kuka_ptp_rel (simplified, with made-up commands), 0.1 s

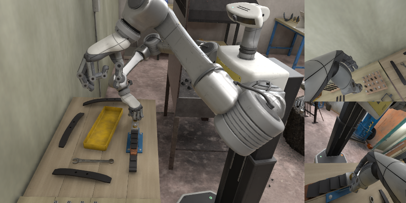R joints 58 69 -82 96 -57 68 73, 462 -256 149, 0 1 -100, -63 78 1, 3, tips 18 37 122, 18 65 123, 7 47 75, -11 44 67. L joints 96 70 -51 111 85 -97 62, 621 233 623, 0 0 -100, -100 0 0, 49, tips 13 -18 134, 25 -83 135, 6 -83 135, -11 -44 71. Torso joints 816. Base. Camera 623 850 939, -19 -83 -52, -98 19 5

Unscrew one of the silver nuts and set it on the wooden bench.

R: PTP_REL {A1 2.11, A2 -3.05, A3 -1.11, A4 -1.53, A5 -2.89, A6 6.61, A7 -7.92}
R: GRIP(0.0)
R: SET_thumb({thumb_x 0.0, thumb_y -0.1, thumb_z 0.9})
R: SET_middle({middle_x 0.1, middle_y 0.0, middle_z -1.7})
R: SET_ring({ring_x 0.0, ring_y 1.0, ring_z -1.1})
L: GRIP(49.2)
